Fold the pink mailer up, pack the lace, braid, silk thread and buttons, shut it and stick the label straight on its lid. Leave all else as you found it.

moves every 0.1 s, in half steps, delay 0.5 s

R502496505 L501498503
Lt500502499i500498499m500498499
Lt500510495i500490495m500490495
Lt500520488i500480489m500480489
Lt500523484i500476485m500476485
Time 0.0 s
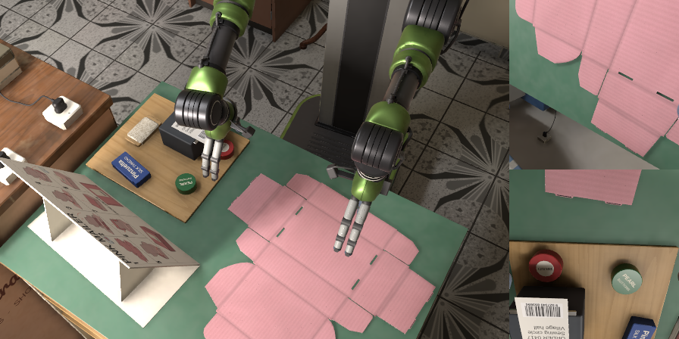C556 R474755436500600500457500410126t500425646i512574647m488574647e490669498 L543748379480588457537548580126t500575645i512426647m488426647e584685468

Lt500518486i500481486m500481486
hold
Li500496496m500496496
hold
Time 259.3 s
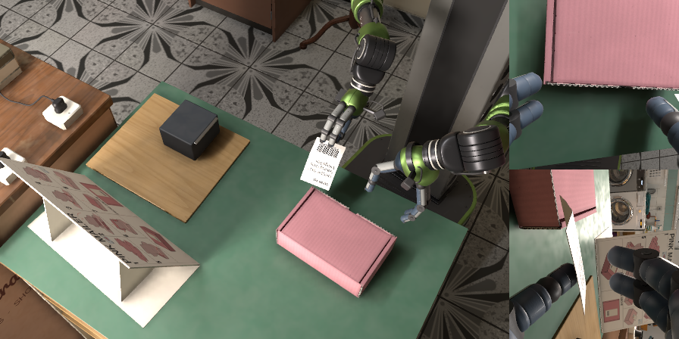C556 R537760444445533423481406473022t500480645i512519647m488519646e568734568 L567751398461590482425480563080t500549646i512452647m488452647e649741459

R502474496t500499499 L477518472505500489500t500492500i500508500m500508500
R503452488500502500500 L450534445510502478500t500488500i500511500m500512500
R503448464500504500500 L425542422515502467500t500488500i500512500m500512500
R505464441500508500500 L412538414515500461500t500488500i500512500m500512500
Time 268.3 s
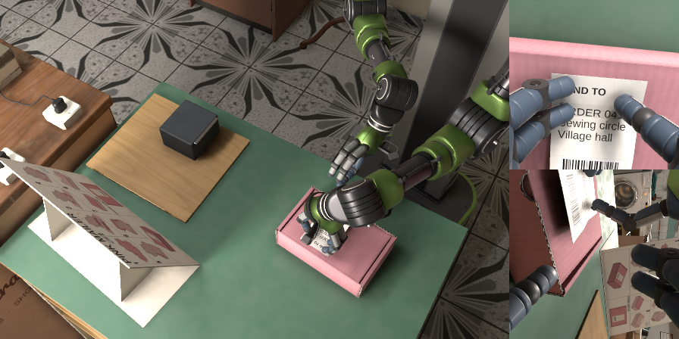C556 R540765424437535431477406474058t500462645i512537647m488537646e566741543 L528775386498600496421501561030t500525646i512477647m488477647e611730429

R463484529 L504530502
hold
L502510501t500499500
L505494502
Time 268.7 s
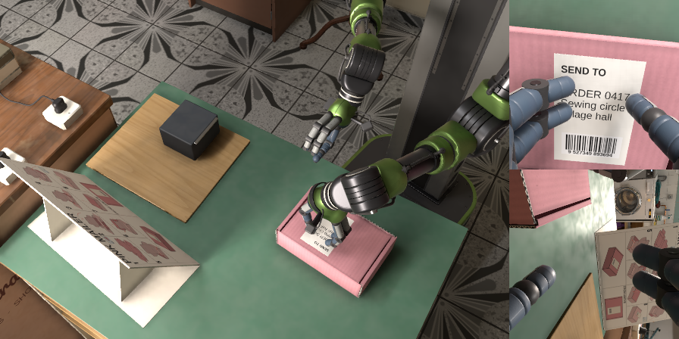C556 R526758438442538428476407471059t500461645i512538647m488538646e571738556 L530772390497600491421503561039t500533648i512477647m488476647e615733434

L511478509
L522474523
L529478537
R503498503 L528498535
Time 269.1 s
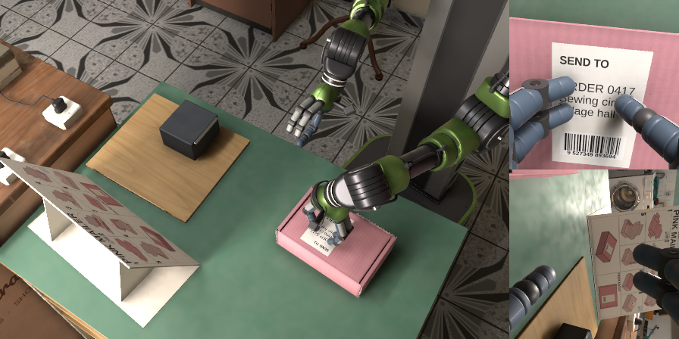C556 R517755445442537428477407471060t500461645i512538647m488538646e576737558 L531775391497599489421504561030t500524645i512477647m488477647e617734436

L518514523
L507526510
L502528501
L500522500
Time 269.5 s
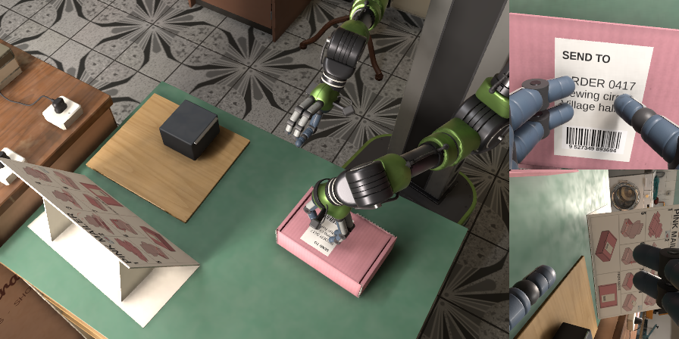C556 R517755445442537428477407471060t500461645i512538647m488538646e576737558 L532773392497599489421504561030t500524646i512477647m488477647e618734436

L504510502
L507492503
L513476510t500502501
L523474526
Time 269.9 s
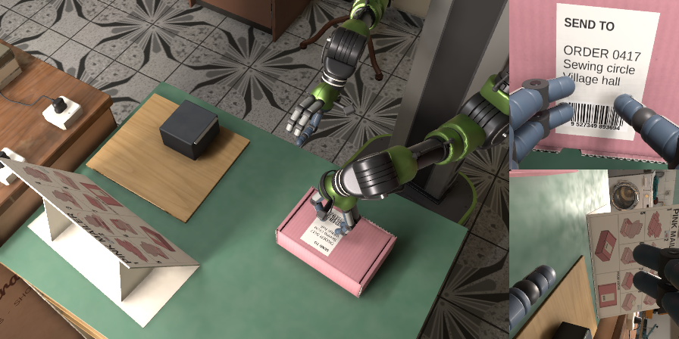C556 R517755445441537428477407471060t500461645i512538647m488538646e576737558 L536774397497599489421504561030t500524646i512477647m488477647e621736439

L531480538
L528500535
L518514523
L508526510
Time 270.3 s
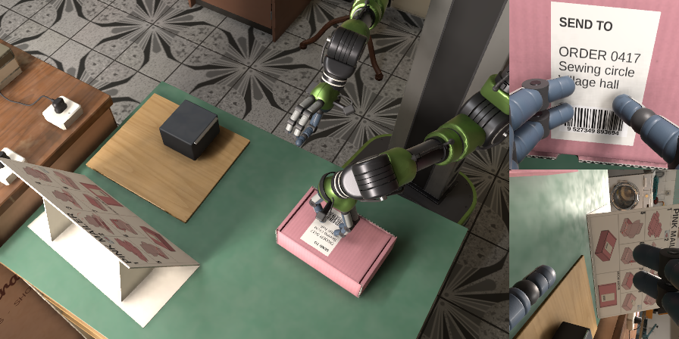C556 R517755445441537428477407471060t500461645i512538647m488538646e576737558 L536775397496599489421504561029t500523645i512477647m488477647e622736440

L501528503
L500522500
hold
Lt500501500
